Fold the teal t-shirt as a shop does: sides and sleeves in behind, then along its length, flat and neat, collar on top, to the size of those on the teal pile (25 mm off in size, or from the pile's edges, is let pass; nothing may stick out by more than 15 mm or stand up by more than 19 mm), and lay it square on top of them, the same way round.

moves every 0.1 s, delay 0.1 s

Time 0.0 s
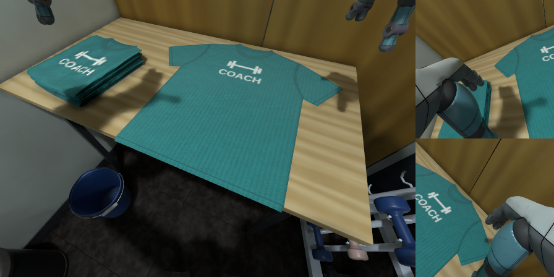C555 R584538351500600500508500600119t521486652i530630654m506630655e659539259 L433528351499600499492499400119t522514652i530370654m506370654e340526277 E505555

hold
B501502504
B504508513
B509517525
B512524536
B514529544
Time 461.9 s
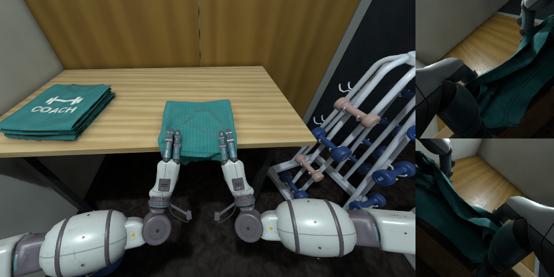C544 R516613357494507600478403506119t521486651i530629654m506630655e632597280 L468614354494507600480598492119t521514651i530370653m506370655e360602259 E497544

R501493497e501498499 L500494497
R501492496e502497499 L500493496
R501492495 L501492495
R501493495 L501493494
R500492495 L500493494
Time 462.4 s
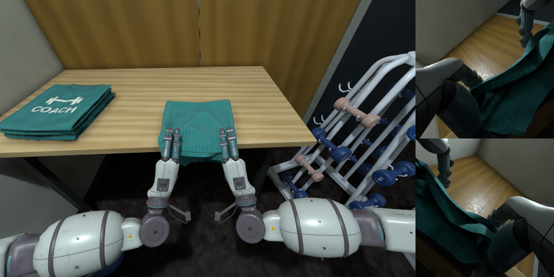C544 R517610354494507600479402506119t521486651i530629654m506630655e634596279 L468610352494507600479597492119t521514651i530370653m506370655e359601258 E497544

R500492494 L500493494
R500492494 L500493494
R500491494 L500492494e497496501
R500491495 L500492495
R501491496 L501492496
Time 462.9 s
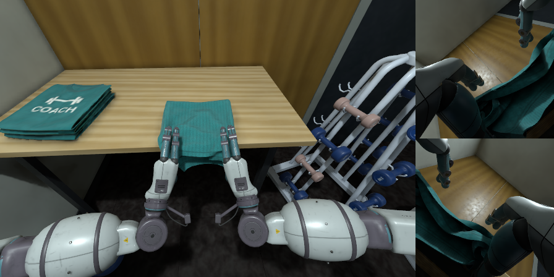C544 R517605351494507600479402506119t521486651i530629654m506630655e635595278 L468606348494507600479597492119t521514651i530370653m506370655e357599258 E497544

R500491496499500500500 L501492496
R500492496e501495501 L500493496499500500500
R500493497 L500494496
R500494498 L500494497
R501495498 L500495498
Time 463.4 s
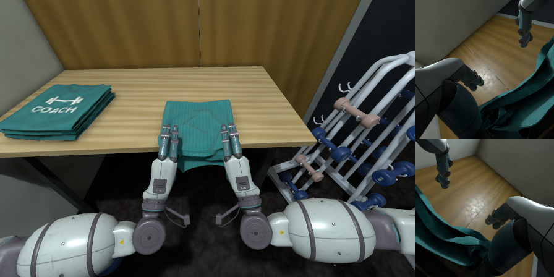C544 R517601349494508600479402507119t521486651i530629654m506630655e637593278 L468602346494508599479597491119t521514651i530370653m506370655e356598257 E497544

R501496499 L500496498
R500498499 L500498499
hold
hold
hold
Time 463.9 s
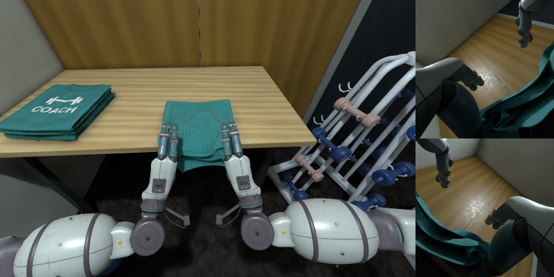C544 R517599349494508600479402507119t521486651i530629654m506630655e637593278 L468601346494508599479597491119t521514651i530370653m506370655e356598257 E497544

R500500500499500500500
hold
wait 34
Rt500505502i500499501m500499500 Lt500492502i500502501m500501500
Rt500508502i500495501m500495500 Lt500489502i500505501m500505500
Rt500507501i500495501 Lt500490501
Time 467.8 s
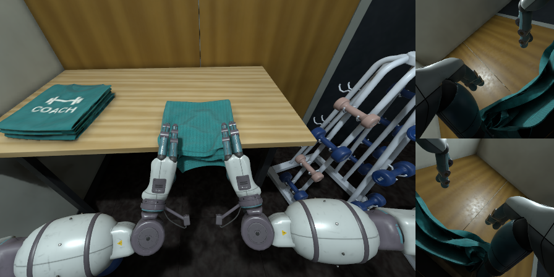C544 R517600349494509599479403508119t521489653i530628654m506630655e637593278 L468601346494508599479597491118t521510653i530372654m506370655e356598257 E497544

Ri500494501m500496500 Lt500494500i500505500m500505500
Rt500504500i500495500m500496500 Lt500496500i500505500m500505500
Rt500505500m500496500 Lt500494500i500505500m500505500
Ri500497500m500496500 Lt500494500i500505500m500505500
Rt500504500i500496500m500496500 Lt500494500i500505500m500505500
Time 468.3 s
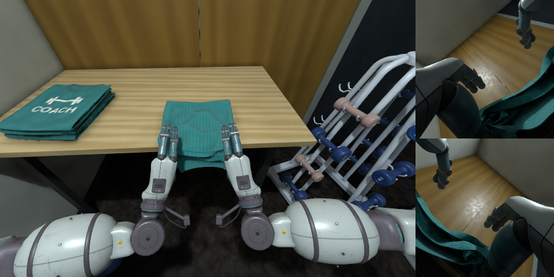C544 R517600349494509599479403508102t522499653i530619655m506622655e637593278 L468601346494508599479597491098t521498653i530381655m506379655e356598257 E497544

Rt500504500i500496500m500496500 Lt500494500i500505500m500505500
Rt500504500i500496500m500495500 Lt500495500i500505500m500505500
Rt500504500i500496500m500495500 Lt500495500i500505500m500505500
Rt500504500i500496500m500495500 Lt500495500i500505500m500505500
Rt500504500i500496500m500495500 Li500505500m500505500
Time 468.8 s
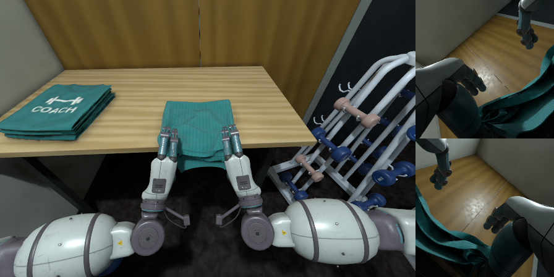C544 R517600349494509599479403508089t522504653i530613655m506615655e637593278 L468601346494508599479597491082t521491653i530389655m506387655e356598257 E497544

Rt500504500i500496500m500495500 Lt500496500i500505500m500505500
Rt500504500i500496500m500495500 Lt500496500i500505500m500505500
Rt500504500i500496500m500495500 Lt500496500i500505500m499505500
Rt500504500i500496500m500495500 Lt500497500i500505500m499505500
Rt500504500i500496500m500495500 Lt500497500i500505500m500505500
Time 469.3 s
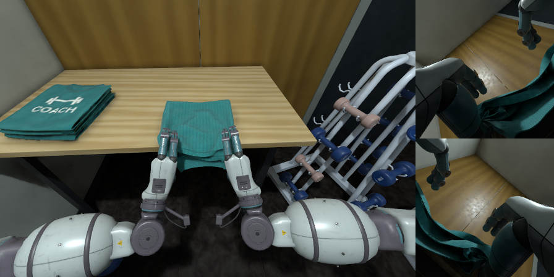C544 R517600349494509599479403508076t522510653i529606655m506607655e637593278 L468601346494508599479597491068t521485653i529397655m506395655e356598257 E497544

Rt500504500i500496500m500495500 Lt500497500i500505500m500505500
Rt500504500i500496500m500495500 Lt500496500i500505500m500505500
Rt500504500i500495500m500495500 Li500505500m500505500
Rt500504500i500495500m499495500 Lt500496500i500505500m500505500
Rt500504500i500495500m499495500 Li500505500m500505500
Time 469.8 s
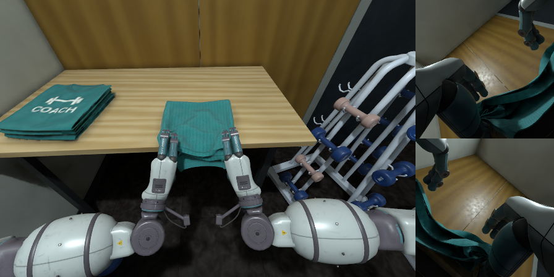C544 R517600349494509599479403508063t522516653i529599655m506599655e637593278 L468601346494508599479597491056t521481653i529405655m506403655e356598257 E497544

Rt500504500i500495500m500494500 Lt500496500i500505500m500505500
Rt500504500i501495500m500494500 Lt500496500i501505500m500505500
Rt500504500i501494500m500494500 Lt500496500i501505500m500505500
Rt500504500i500494500m500494500 Lt500496500i500505500m500505500
Rt500504500i500494500m500494500 Lt500496500i500505500m500505500
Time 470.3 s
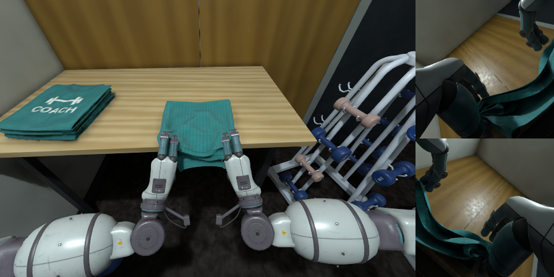C544 R517600349494509599479403508048t522522653i530591655m506590655e637593278 L468601346494508599479597491042t521475653i530413655m506411655e356598257 E497544

Rt500504500i500494500m500494500 Lt500496500i500505500m500505500
Rt500505500i500494500m500494500 Lt500496500i500505500m500505500
Rt500505500i500494500m500494500 Lt500496500i500505500m500505500
Rt500505500i500494500m500494500 Lt500495500i500505500m500505500
Rt500505500i500494500m500494500 Lt500495500i500505500m500505500
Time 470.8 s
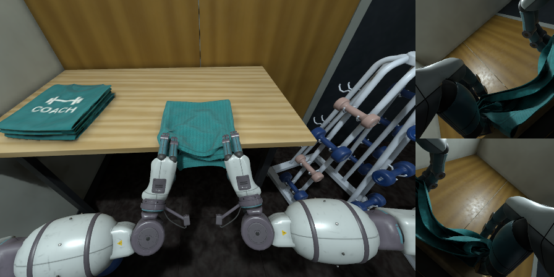C544 R517600349494509599479403508032t522528653i530581655m506580655e637593278 L468601346494508599479597491029t521470653i530421655m506419655e356598257 E497544

Rt500505500i500494500m500494500 Lt500495500i500505500m500505500
Rt500506500i500494500m500494500 Lt500495500i500505500m500505500
Rt499506500i500494500m500494500 Lt500495500i500506500m500506500
Rt499506500i500493500m500494500 Lt500495500i500506500m500506500
Rt500506500i500493500m500494500 Lt500495500i500506500m500506500
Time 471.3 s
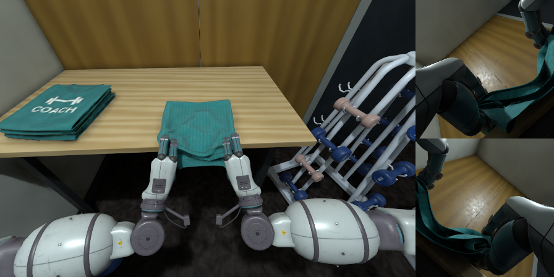C544 R517600349494509599479403508014t521536654i530572655m506570655e637593278 L468601346494508599479597491014t521463653i530429655m506428655e356598257 E497544

Rt500506499i500493499m500494499 Lt500494500i500507500m500506500
Rt500507499i500492499m500494499 Lt500493499i500508499m500506499
Rm500494500 Lt500497499i500508498m500507499
Ri500496498m500498499 Li500506498m500507499
Rt501513497i499492497m501496498 Lt501489497i499508497m500503498
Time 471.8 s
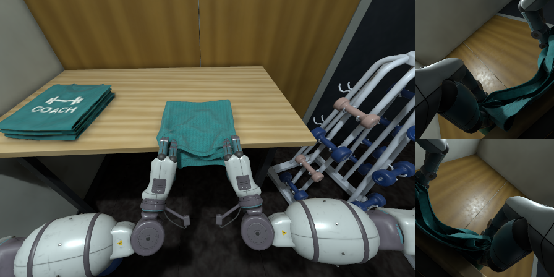C544 R517600349494509599479403508005t521539654i530565656m505564656e637593278 L468601346494508600479597491008t521463654i530435656m505434656e356598257 E497544

Rt501520495i499489496m501494497 Lt501482496i499510496m501503497
Rt502521494i499490496m501493497 Lt502478494i499513495m501504496
hold
Rm500493497 Lm500506497
R501500500
Ri500490496 L499501500
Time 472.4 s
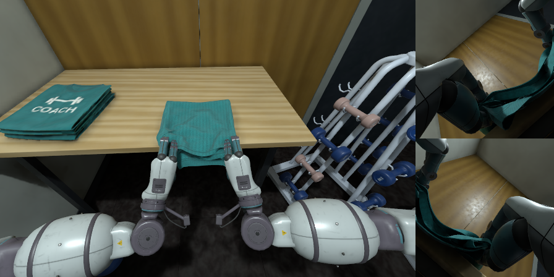C544 R517600349494509599479403508003t521538654i529561654m506563655e637593278 L468601346494508599479597491006t521461654i531435655m506433655e356598257 E497544

Rt502522494
R500500501
R500501501
hold
hold
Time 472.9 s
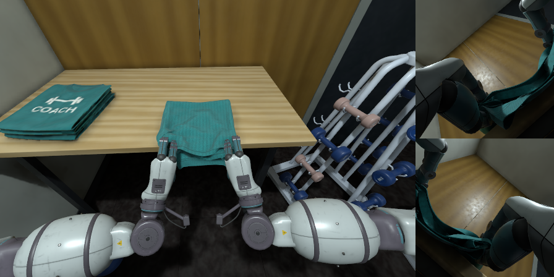C544 R517600349494509599479403508003t521538655i530561654m505563655e637593278 L468601346494508599479597491006t521461654i531435655m505433655e356598257 E497544

hold
R501500500 L499501500
hold
hold
L500500500499500499500
hold
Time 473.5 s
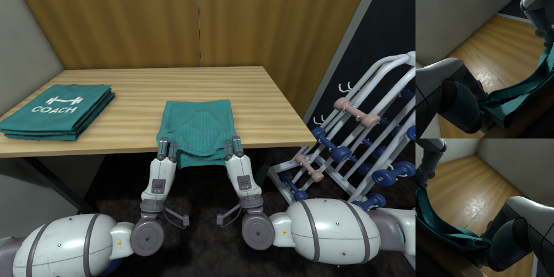C544 R517600349494509599479403508003t521538655i530561654m505563655e637593277 L467602346494508599479597491006t521461654i531435655m505433655e356598257 E497544

L500500500
R500501500500501500500
hold
L499501500
R501500500
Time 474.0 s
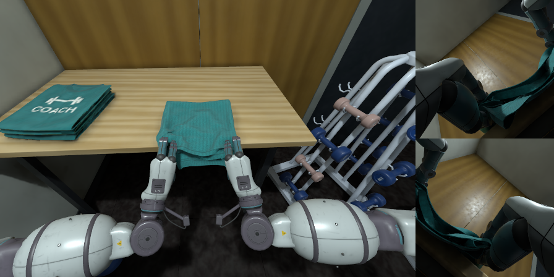C544 R517600349495509599479403508003t521538655i530561654m505563655e637593277 L467602346494509599480597490006t521461654i531435655m505433655e356598256 E497544

hold
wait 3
R501500500
L499501500
hold
hold
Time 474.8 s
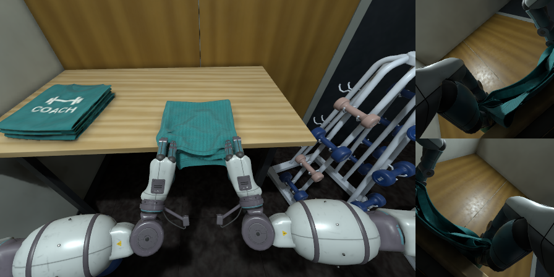C544 R518600349495509599479403508003t522538655i530561654m505563655e637593277 L467602346494509599480597490006t521461654i531435655m505433655e356598256 E497544

R500501501
hold
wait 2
R501500500
L499501500
hold
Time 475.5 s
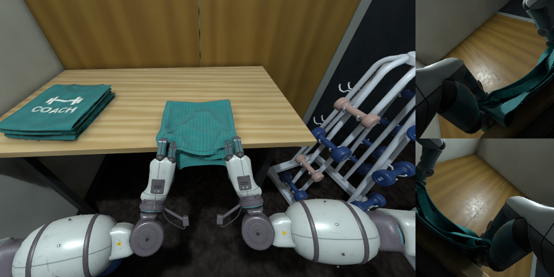C544 R518600349495509599479403508003t522538655i530561654m505563655e638593277 L467602346494509599480597490006t521461654i531435655m505433655e356598256 E497544

hold
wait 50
R500498501499500500500 L500497502
R500495503 L500494504499501500500
R500492504499500500500 L500492505498501500500
R499492504498499500500 L500492505498500500500
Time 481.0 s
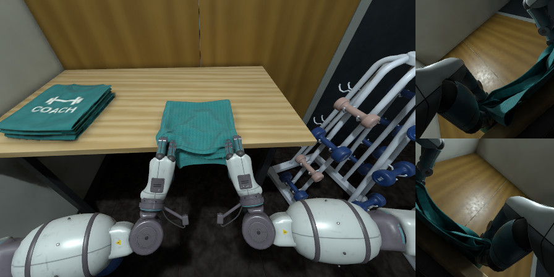C544 R518599350495510599479403509003t522538655i530561654m505563655e638592277 L467601347495510599480597489006t521461654i531435655m505433655e355597256 E497544

R499491505498499499500e502492505 L500490505498500500500e498494505
R500490506498500499500e502491505 L500490506498500500500e498492506
R500488506497500500500e502492504 L500489507498500500500
R500488506497500500500 L499488507497500500500
R500488507497500499500 L499487507497500500500
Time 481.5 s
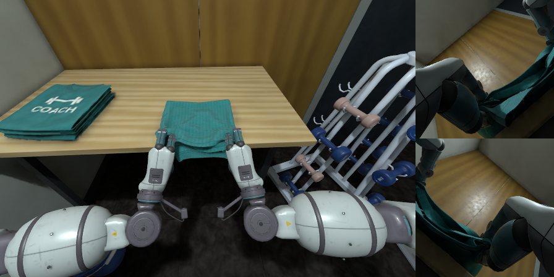C544 R518593353495515599479403514003t522538655i530561654m505563655e639588279 L467595350495514599480597485006t521461654i531435655m505433655e354593259 E497544

R500486509497500499500 L499486508497500500500
R500486509496500500500 L500486509496500500500
R499485509496500500500 L500485510496500499500
R499484510496500500500e502487507 L499484510495500499500
R500484510495500500500 L499484510495501500500
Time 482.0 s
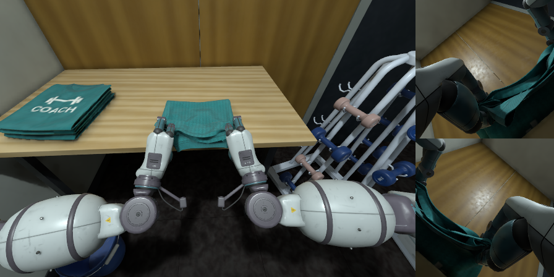C544 R517586358495522598478405520003t522538655i530561654m505563655e640583282 L466588355495521598481596478006t521461654i531436655m505433655e353589261 E497544

R500483510494500500500 L499483510495501500500e497486508
R499483511494500499500 L500482510494500500500e498486510
R499482512495500499500 L500481511494500500500e499487509
R499481512495500500500 L500482512494500500500e499487509
R499481512494499500500 L499482512494500500500e499487509
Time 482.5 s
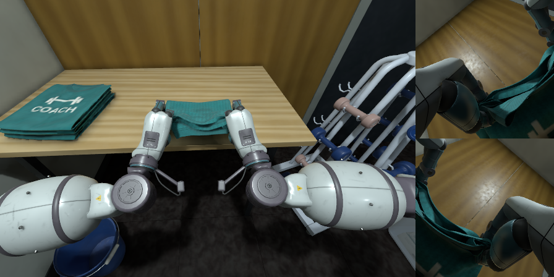C544 R517577364495531595477407530003t522538655i530561654m505562655e640576286 L466579361495532595481593468006t521461654i531436655m505433655e352582266 E497544

R500481513494499500500 L499481512494500500500e500486510
R500481514494500500500 L500480512494500499500e500485511
R499481514494500499500 L500480513494500499500e500485511
R499481514494500499500 L499481513494500500500e500484510
R500482514493500500500 L499481514494500500500e500484510
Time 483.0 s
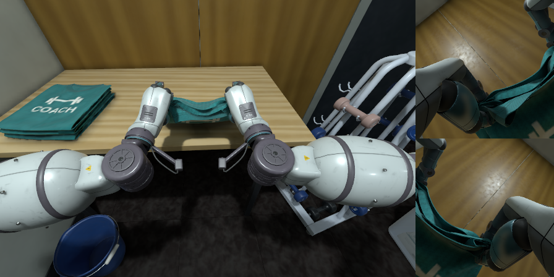C544 R517567371495542591476411540003t522537655i530560654m505562655e640568290 L466569368496542591482589458006t521462654i531436655m505434655e352574272 E497544

R500481514493500500500 L499481514494500500500e501483511
R499481515493500499500 L499481514493500500500
R499481516493500499500 L499481515493500500500
R499481516493500500500 L499481516493500499500
R500482516493500500500 L500481516493501499500
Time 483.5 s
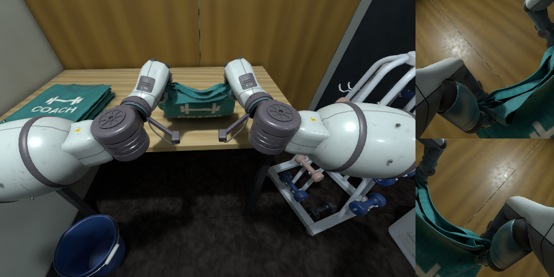C544 R516558379496554584476418551003t522537655i530560654m505562655e638559295 L465560376495553585482583447006t521462654i531436655m505434655e354566278 E497544

R500482516493500500500m501494497e496481509 L500482515493501500500
R499483517493500499500e495480509 L499482515493500500500e502481511
R499483516494500499500e494482509 L499482516493500499500e504480511
R499482516494500500500e494483508 L499482516493500499500e505481511
R499483515493500500500 L500483515493500500500
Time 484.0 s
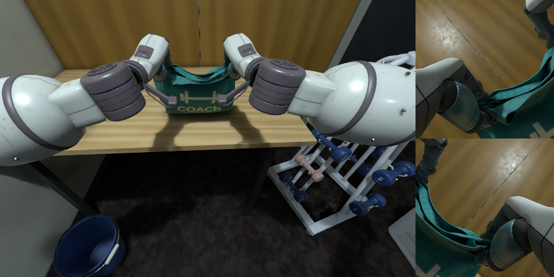C544 R516549388496564577476425562003t522537655i530560654m506562655e635549300 L465550385497564577483575437006t521462654i531436655m505434655e356556284 E497544

R500483515493500500500 L500483514494500500500
R500483514494500499500 L499483514494500500500
R499483513494500499500 L499483513493500500500
R499483513494500500500 L499483512494500500500
R500484512494500500500e494483506 L499483512494500499500e505483508
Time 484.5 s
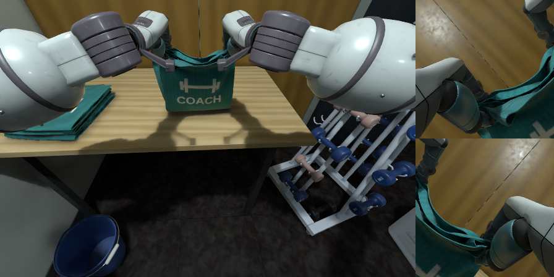C544 R515541395497572569475433570003t522537655i530560654m506562655e632543304 L464543392497572569483567428006t521462654i531436655m505434655e359550289 E497544

R500484511494500500500 L499483511494500499500
R499483510494500500500 L500483510494500500500
R499484510494500499500 L500484510494500500500
R500485510495500499500 L499485510495500500500
R500486509495500500500 L499485509495500500500
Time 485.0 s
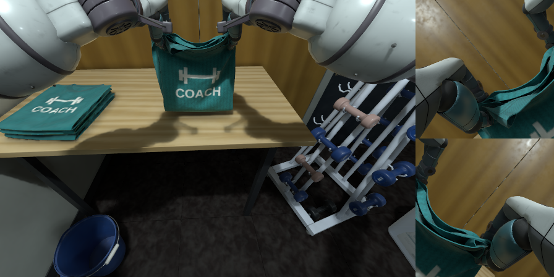C544 R515532401497581559475442578003t522537655i530560654m506562655e627534308 L464534398497580559483558420006t521462654i531436655m505434655e363540294 E497544

R500486508495500500500 L500487507495500500500
R500487508495500500500e493486505 L500486507495500500500e505486505
R500488507496500500500 L499488507496500499500
R499488506496500500500 L500488506496500499500
R499489506497500500500 L500490505496500500500
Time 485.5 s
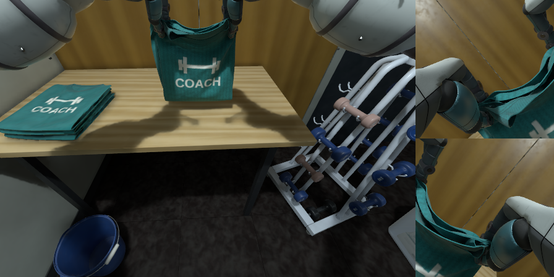C544 R515525405497586552475450582003t522537655i530560654m506562655e624528311 L464527402498585552484551416006t521462654i531436655m505434654e366534298 E497544

R500490505497500500500 L500490505497500500500
R500492504497500499500 L500491504498500500500
R500492503498500499500 L500493503498500500500
R500496502499500500500 L500496502
L500498501
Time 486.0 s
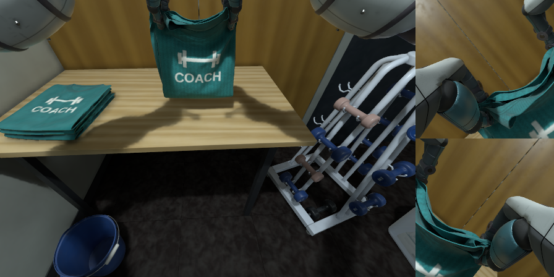C544 R515521407498588547474454585003t521537655i530560654m506562655e621525312 L464523404498588547484546413006t521462654i531436655m505434654e369531300 E497544

R500500500
hold
hold
hold
hold
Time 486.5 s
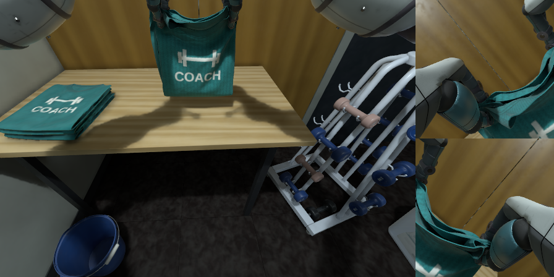C544 R515521407498588547474454585003t521537655i530560654m506562655e621525312 L464522404498588548484547413006t521462654i531436655m505434654e369531300 E497544

hold
hold
hold
hold
hold
